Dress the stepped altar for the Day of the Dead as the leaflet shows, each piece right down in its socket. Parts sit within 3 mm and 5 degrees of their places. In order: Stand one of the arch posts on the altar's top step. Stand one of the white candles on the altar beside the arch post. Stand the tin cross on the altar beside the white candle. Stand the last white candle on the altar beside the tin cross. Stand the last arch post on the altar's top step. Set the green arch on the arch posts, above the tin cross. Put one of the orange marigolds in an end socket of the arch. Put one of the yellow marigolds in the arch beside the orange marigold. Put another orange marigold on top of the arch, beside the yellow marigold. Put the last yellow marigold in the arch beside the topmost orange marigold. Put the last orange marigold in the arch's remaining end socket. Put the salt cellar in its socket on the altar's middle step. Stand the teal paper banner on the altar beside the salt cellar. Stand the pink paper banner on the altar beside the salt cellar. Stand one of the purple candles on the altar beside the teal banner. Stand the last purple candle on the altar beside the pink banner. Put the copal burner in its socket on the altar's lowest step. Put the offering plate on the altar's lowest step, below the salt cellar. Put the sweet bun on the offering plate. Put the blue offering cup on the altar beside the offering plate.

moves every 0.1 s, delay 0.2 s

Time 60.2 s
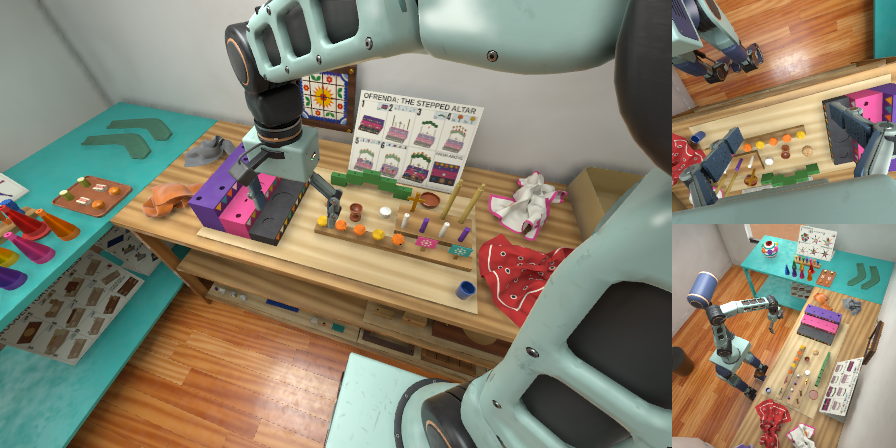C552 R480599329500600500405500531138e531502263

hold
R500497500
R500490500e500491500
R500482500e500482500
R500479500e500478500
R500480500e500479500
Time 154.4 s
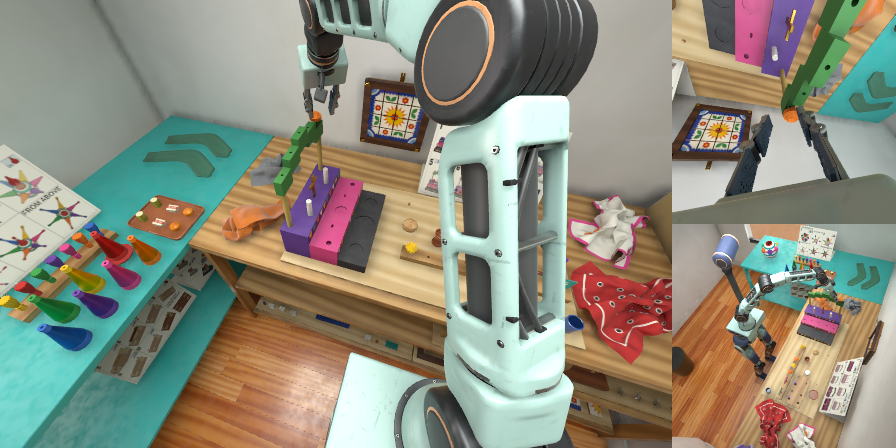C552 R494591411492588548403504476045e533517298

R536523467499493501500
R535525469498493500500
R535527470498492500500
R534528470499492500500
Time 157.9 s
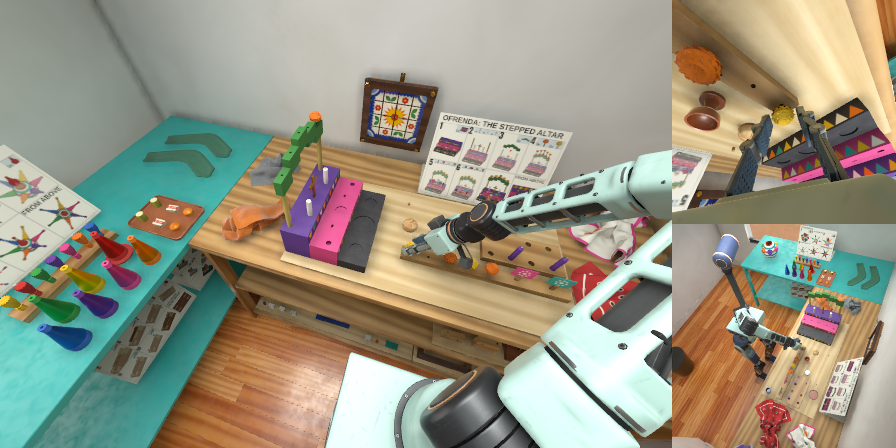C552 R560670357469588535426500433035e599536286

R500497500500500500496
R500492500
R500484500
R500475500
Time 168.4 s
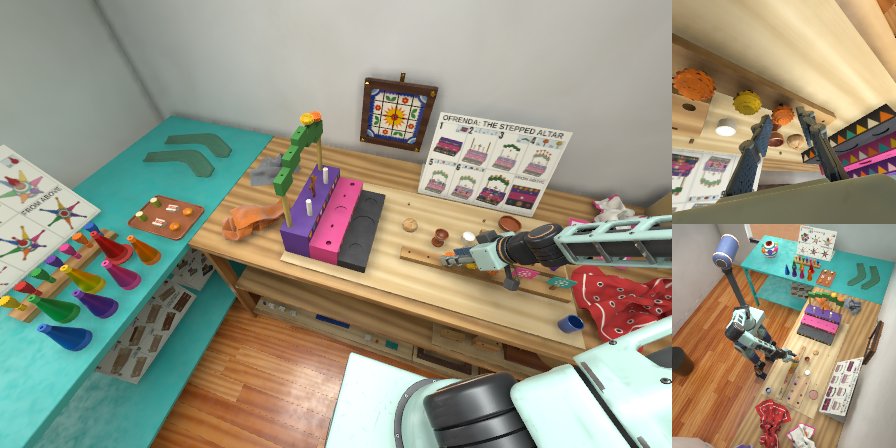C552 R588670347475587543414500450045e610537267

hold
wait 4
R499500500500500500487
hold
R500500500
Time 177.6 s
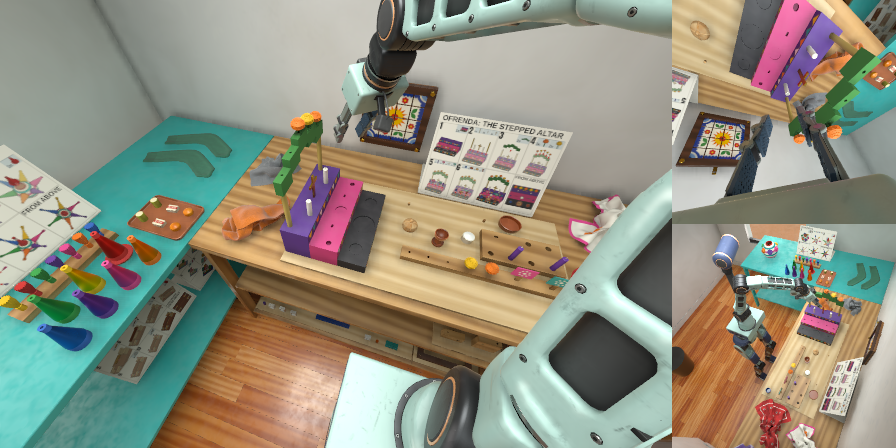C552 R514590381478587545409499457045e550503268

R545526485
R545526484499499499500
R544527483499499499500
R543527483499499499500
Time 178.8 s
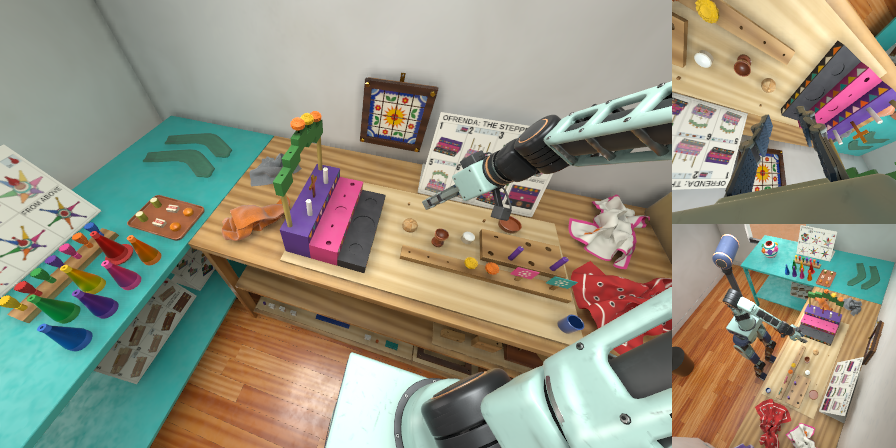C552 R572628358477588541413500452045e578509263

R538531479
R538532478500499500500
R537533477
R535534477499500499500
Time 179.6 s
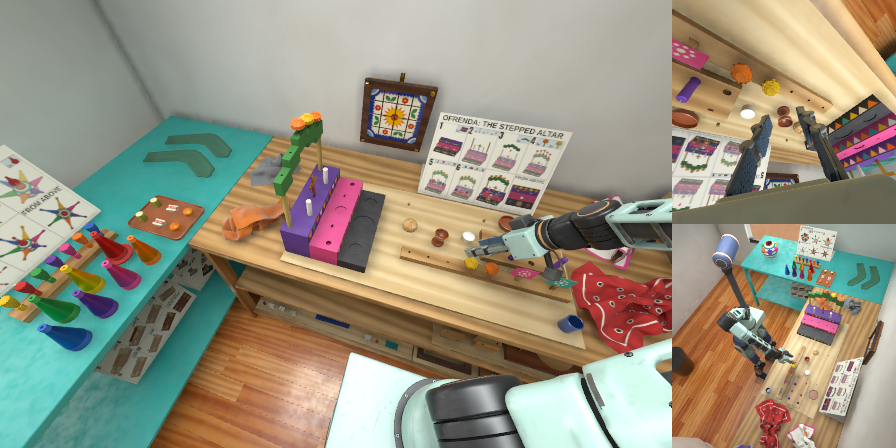C552 R602654340476588540414499449045e605528256

R498523506
R495520508
R496515507
R497509505
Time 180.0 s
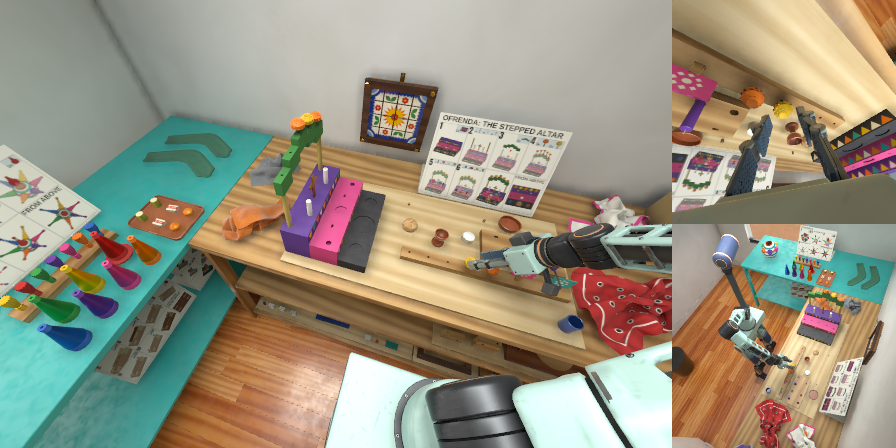C552 R604666340476588540414499449045e611535260

R498505502
R499502501
hold
hold
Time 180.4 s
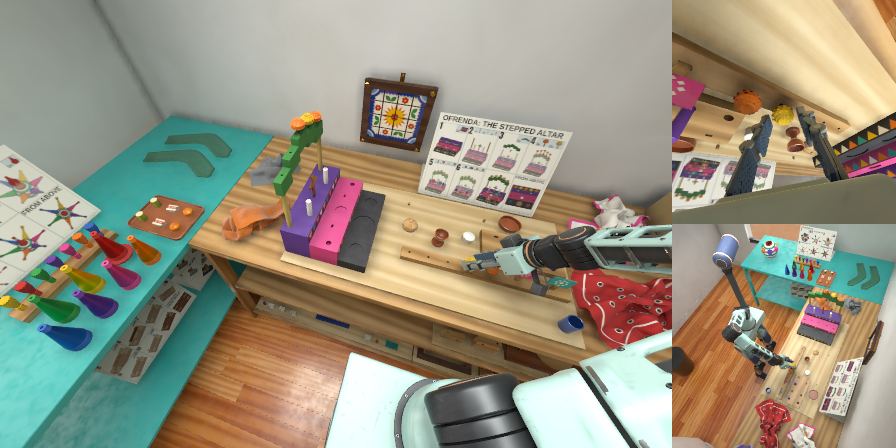C552 R603670342476589540414500450045e611537263

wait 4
R500500500500500500487
hold
hold
hold
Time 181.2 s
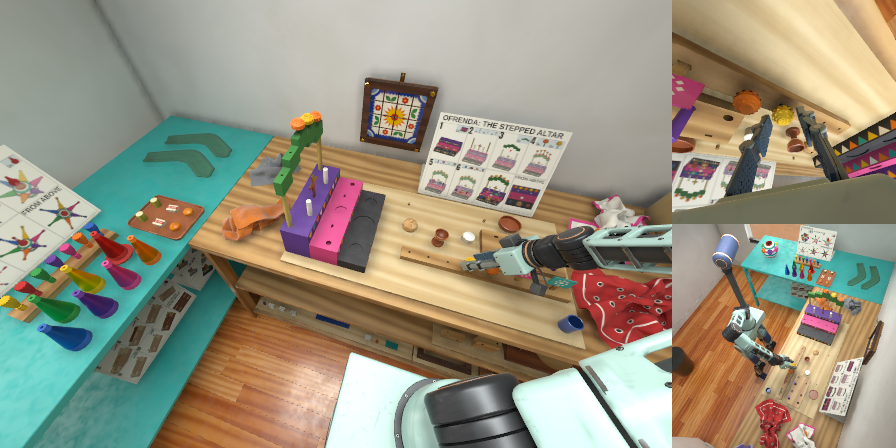C552 R603669342476589540414500450040e611537263

R500497500500500500496
R500492500
R500484500
R500475500
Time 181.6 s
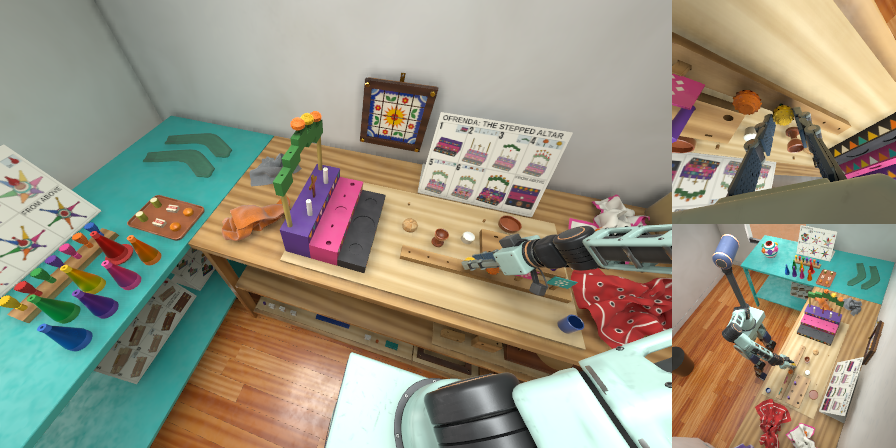C552 R603669342476589540414500450034e610536262

R500474499
R500480500
R500489500
hold
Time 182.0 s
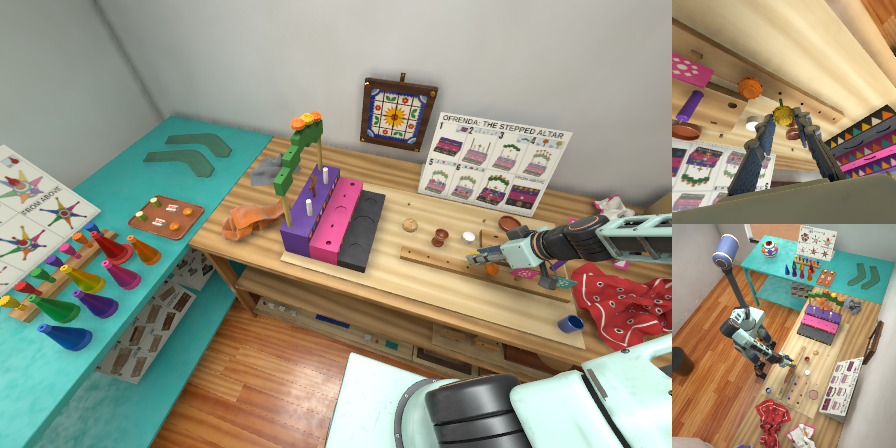C552 R603659342477589540414500450034e606529259

hold
hold
R499494501
R496487503
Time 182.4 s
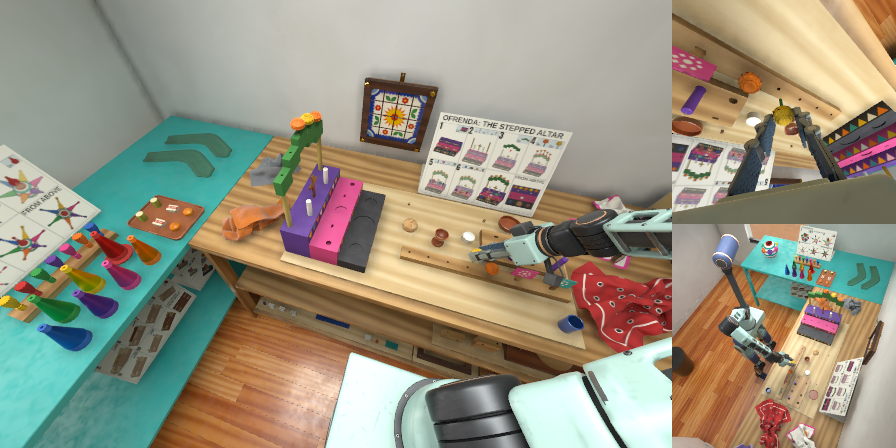C552 R603657342476589540414500450034e605528259

R488479508
R479474515500501500500
R470469519500502500500
R465468521500503500500
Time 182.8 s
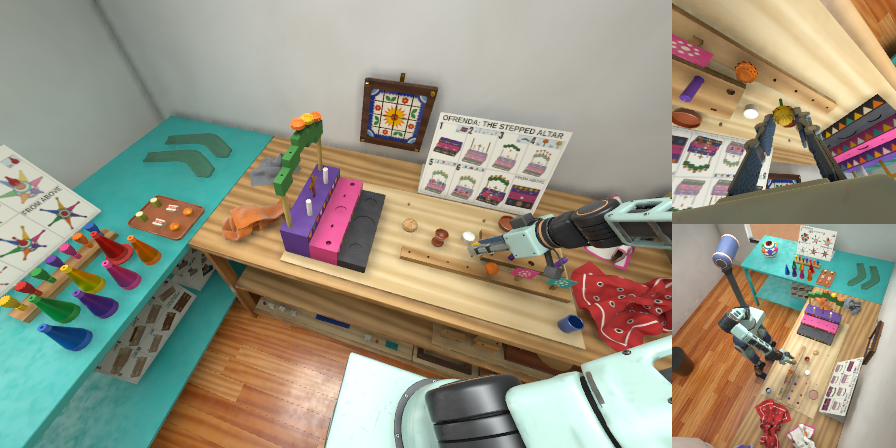C552 R598649346477589540413500450034e599523260

R462468521500503500500
R461469521500504501500
R461470520500504501500
R460470520500504501500
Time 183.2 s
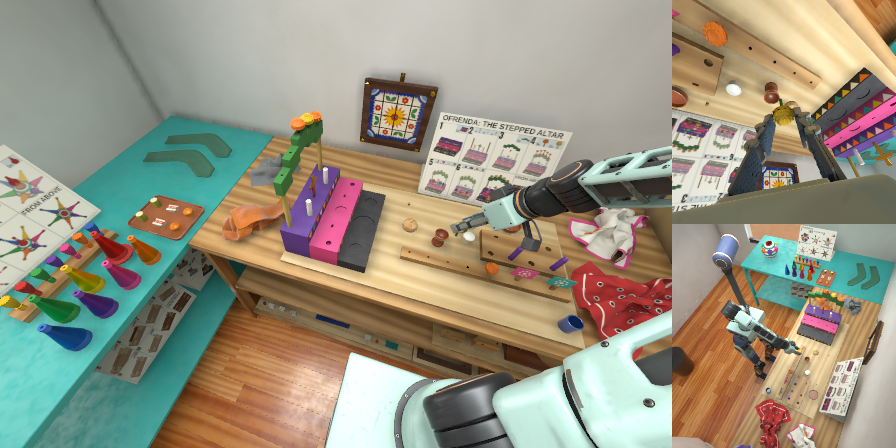C552 R582635355480589541411500455034e583513263

R459470519501505500500
R459471518501505500500
R459472517500505501500
R458472517500505501500
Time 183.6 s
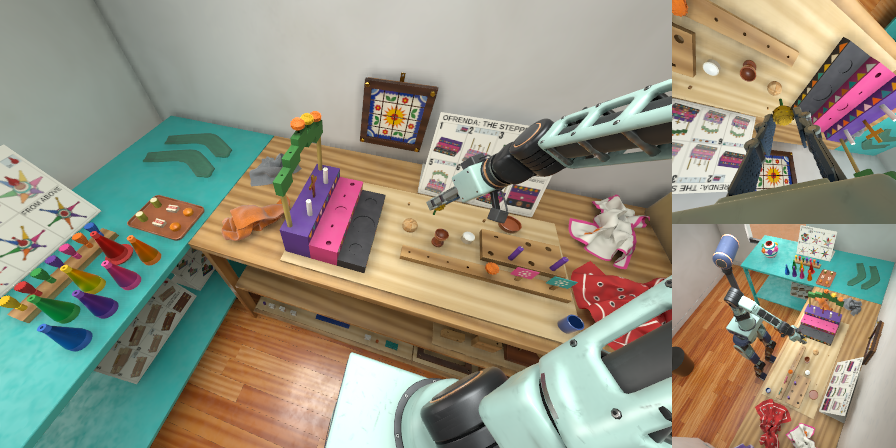C552 R564621363483589543407501462034e567506264

R457472517500505500500
R456472515501505500500
R456473514501505501500
R455474514500505501500
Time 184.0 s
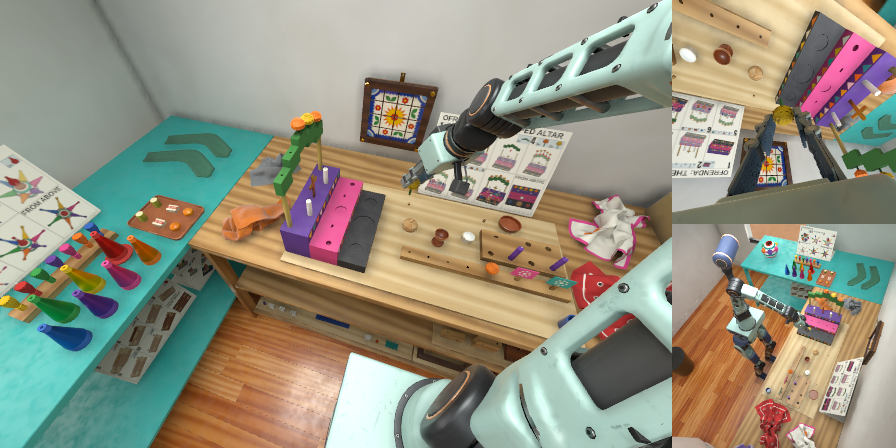C552 R543608371487588545404500471034e553502264

R455475513500505500500
R455475512500505500500
R453475511501505501500
R453476510501505501500
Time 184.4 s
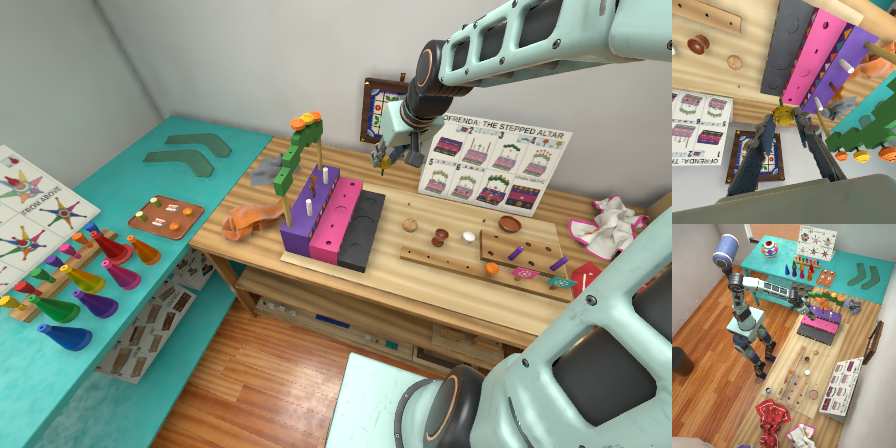C552 R526598376490589545403501477034e546502265

R452477509500504501500
R451477509500504500500
R451479508500504500500
R451481506501504501500
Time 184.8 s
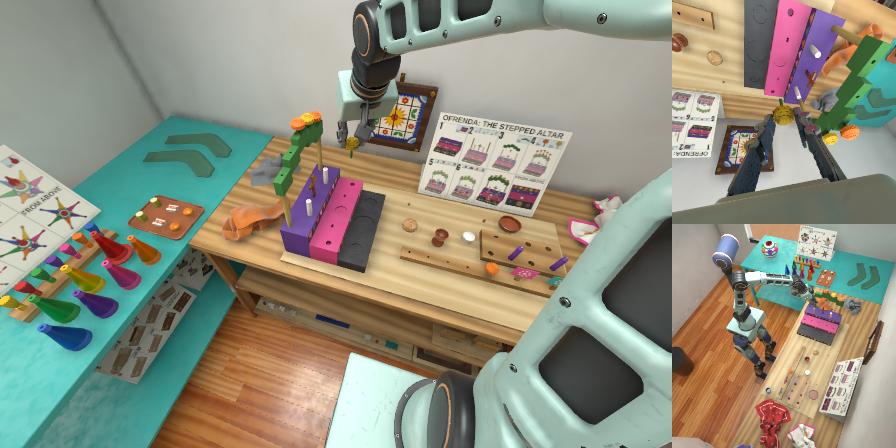C552 R504587380493588546401501484034e542503270

R449483504501503501500
R450487503500502500500
R454495502500501500500e486510523
R461503501
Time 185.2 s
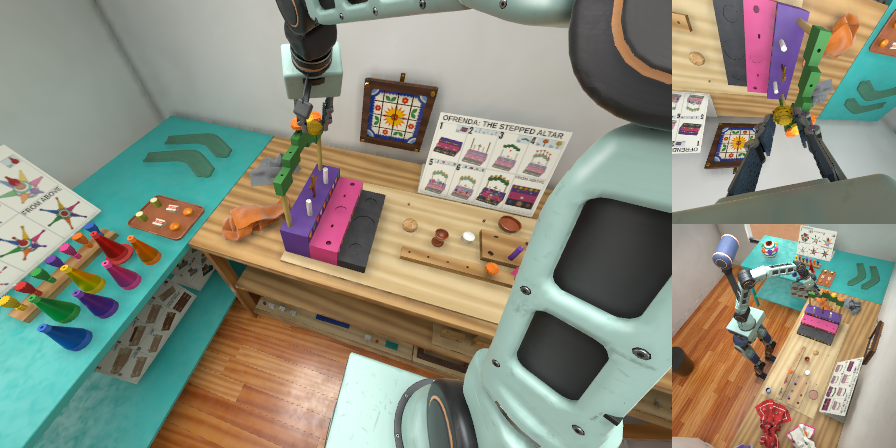C552 R480579382496588546401501489034e535506278

R477511500
R490516499
R499514500
R501509500
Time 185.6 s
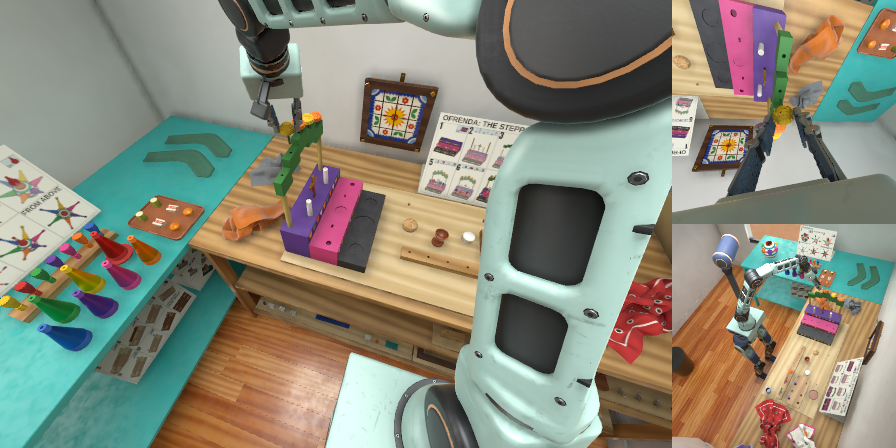C552 R472584382496588547401501489034e531509284

R500504500
R500502500
hold
hold
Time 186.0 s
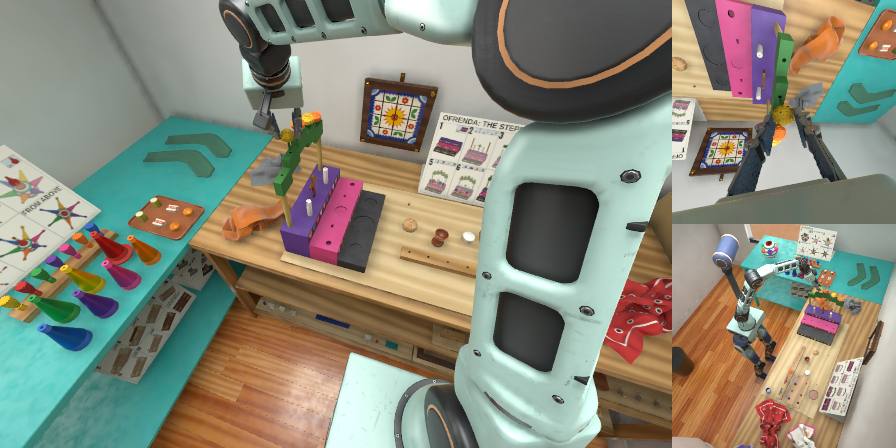C552 R472586382495588547401500489034e531509284

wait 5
R500501500
R500502500
R500504500
R500505500
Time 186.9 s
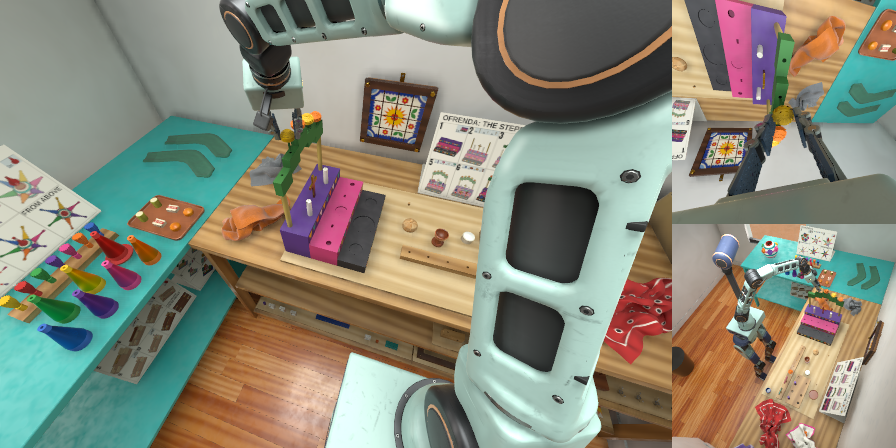C552 R472587382495588547401500489034e531509284

R500505500
R499506500
R499509500
R500511500
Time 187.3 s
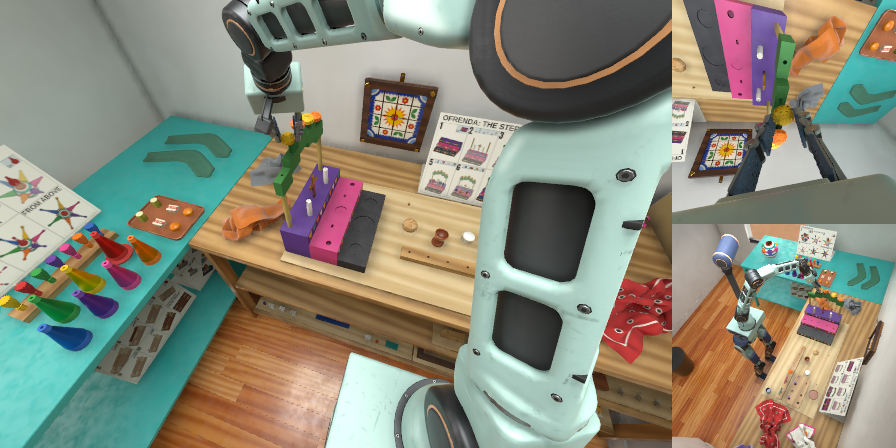C552 R471589383495588547401500489034e531510285

R500509500
R500505500
R500502500
hold
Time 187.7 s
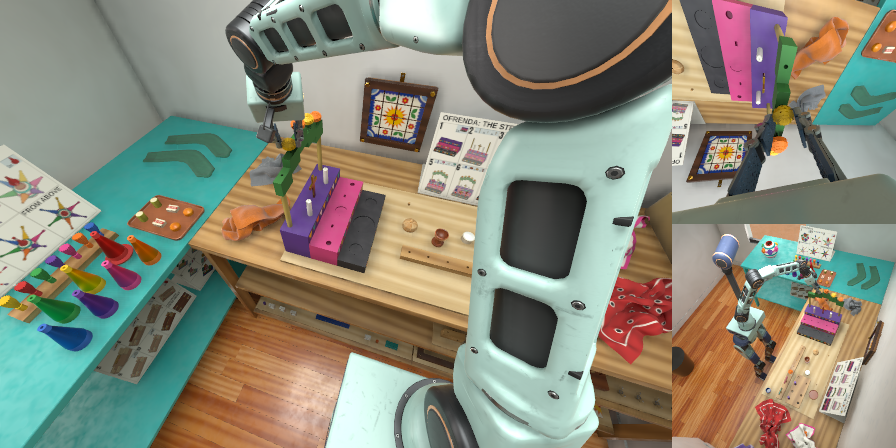C552 R471593383495588547401500489034e531510286

hold
R500502500
hold
R500502500500500500511
